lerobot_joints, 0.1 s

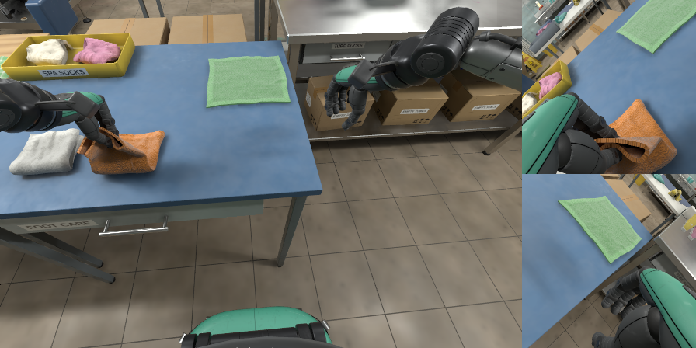R joints 79 68 -73 118 65 -61 32, 512 -207 921, -1 0 -100, 94 35 -1, 32, tips 15 23 124, 21 70 126, 4 70 125, -12 71 122, -27 72 109. L joints 38 72 -34 123 50 -64 42, 502 271 901, 6 -1 -100, -99 9 -6, 0, tips 15 -36 125, 22 -51 126, 3 -49 126, -12 -46 121, -28 -85 110. Torso joints 226. Base. Head -5 47. Camera 140 -6 1264, 57 -5 -82, -8 -100 1
{"right_j1.pos": 78.9, "right_j2.pos": 68.5, "right_j3.pos": -72.6, "right_j4.pos": 117.9, "right_j5.pos": 65.0, "right_j6.pos": -60.6, "right_j7.pos": 32.2, "right_grip.pos": 34, "right_thumb_x.pos": 15.1, "right_thumb_y.pos": 23.0, "right_thumb_z.pos": 123.9, "right_index_x.pos": 21.1, "right_index_y.pos": 70.1, "right_index_z.pos": 125.7, "right_middle_x.pos": 3.9, "right_middle_y.pos": 70.4, "right_middle_z.pos": 125.5, "right_ring_x.pos": -12.1, "right_ring_y.pos": 70.7, "right_ring_z.pos": 122.0, "right_little_x.pos": -27.4, "right_little_y.pos": 72.3, "right_little_z.pos": 108.9, "left_j1.pos": 37.7, "left_j2.pos": 72.2, "left_j3.pos": -33.6, "left_j4.pos": 123.3, "left_j5.pos": 49.9, "left_j6.pos": -63.9, "left_j7.pos": 41.6, "left_grip.pos": 0, "left_thumb_x.pos": 15.0, "left_thumb_y.pos": -36.5, "left_thumb_z.pos": 124.9, "left_index_x.pos": 22.0, "left_index_y.pos": -50.7, "left_index_z.pos": 125.8, "left_middle_x.pos": 3.3, "left_middle_y.pos": -49.2, "left_middle_z.pos": 126.1, "left_ring_x.pos": -12.4, "left_ring_y.pos": -46.4, "left_ring_z.pos": 121.4, "left_little_x.pos": -27.8, "left_little_y.pos": -85.4, "left_little_z.pos": 110.3, "t1.pos": 225.5, "forward.pos": 0.0, "left.pos": 0.0, "turn_left.pos": 0.0, "pan.pos": -4.6, "tilt.pos": 47.0}

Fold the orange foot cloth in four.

{"right_j1.pos": 78.9, "right_j2.pos": 68.5, "right_j3.pos": -72.6, "right_j4.pos": 117.9, "right_j5.pos": 65.1, "right_j6.pos": -60.5, "right_j7.pos": 32.1, "right_grip.pos": 34, "right_thumb_x.pos": 15.0, "right_thumb_y.pos": 22.6, "right_thumb_z.pos": 123.9, "right_index_x.pos": 20.8, "right_index_y.pos": 70.4, "right_index_z.pos": 125.4, "right_middle_x.pos": 3.8, "right_middle_y.pos": 70.6, "right_middle_z.pos": 125.2, "right_ring_x.pos": -12.1, "right_ring_y.pos": 70.9, "right_ring_z.pos": 122.1, "right_little_x.pos": -27.2, "right_little_y.pos": 72.2, "right_little_z.pos": 109.1, "left_j1.pos": 44.8, "left_j2.pos": 63.7, "left_j3.pos": -36.0, "left_j4.pos": 115.0, "left_j5.pos": 53.7, "left_j6.pos": -73.6, "left_j7.pos": 34.8, "left_grip.pos": 0, "left_thumb_x.pos": 20.8, "left_thumb_y.pos": -77.4, "left_thumb_z.pos": 102.4, "left_index_x.pos": 18.0, "left_index_y.pos": -26.4, "left_index_z.pos": 113.5, "left_middle_x.pos": 5.3, "left_middle_y.pos": -36.3, "left_middle_z.pos": 118.7, "left_ring_x.pos": -12.5, "left_ring_y.pos": -46.8, "left_ring_z.pos": 121.5, "left_little_x.pos": -27.9, "left_little_y.pos": -87.3, "left_little_z.pos": 110.1, "t1.pos": 225.5, "forward.pos": 0.0, "left.pos": 0.0, "turn_left.pos": 0.0, "pan.pos": -4.6, "tilt.pos": 47.0}
